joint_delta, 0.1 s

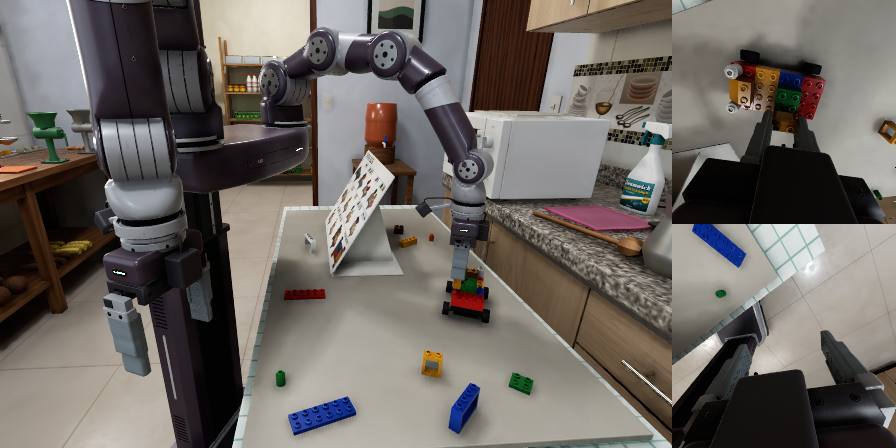R joints 57 33 22 126 -14 -1 -43, 206 -414 985, 0 0 -100, 0 -100 0, 94. L joints -16 66 17 63 0 34 15, 532 53 906, 0 0 -100, -2 -100 0, 31. Torso joints 861. Base. Camera 514 -688 1262, -32 88 -34, 94 34 1

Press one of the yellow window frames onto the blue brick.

R500500501500500500500500 L500504500497500499501491 B500500500
